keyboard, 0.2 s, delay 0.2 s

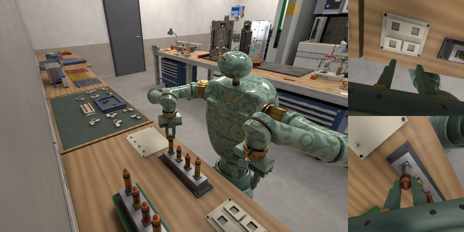R -31 545 779, 0 100 -1, 98 0 22, 21. L 234 491 437, 0 100 1, -58 -1 82, 40. Base. Camera 700, -1 48 88, 100 2 0

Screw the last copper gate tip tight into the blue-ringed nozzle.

R> w1 e22 x21
